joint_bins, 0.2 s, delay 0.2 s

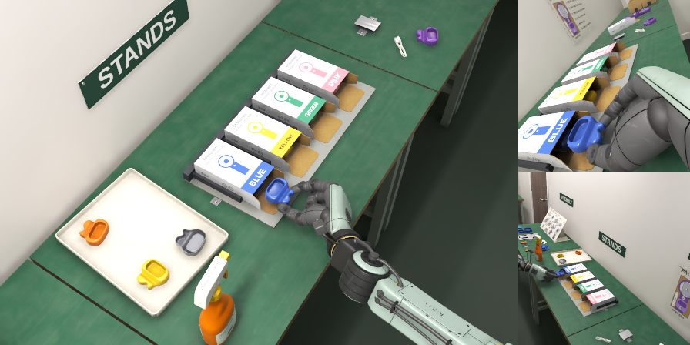R joints 7 -11 96 -57 -32 137, 595 -142 33, 89 7 -46, 8 -100 0, 17, tips 20 31 148, 20 81 150, 8 54 76, -14 52 68. Torso joints 608. Base. Camera 229 403 1008, 38 -46 -80, -80 -60 -3

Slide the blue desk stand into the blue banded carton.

127 131 126 128 127 128 4 128 128 128 128 128 128 128 128 128 128 128 128 128 128 128 128
